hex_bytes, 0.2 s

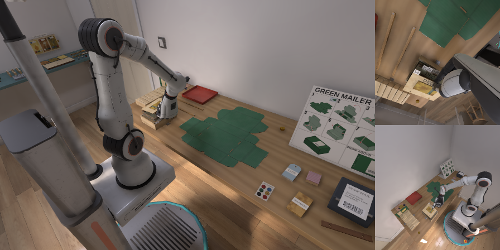R -223 632 1018, -66 37 65, 21 92 -32, 0, tips 21 60 175, 23 76 178, 9 64 89, -14 61 79, -31 59 72. Base. Camera 749, -6 60 80, 99 10 0

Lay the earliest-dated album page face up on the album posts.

810801807800800800FFF800800800800800800800800800800800800800800800800800800
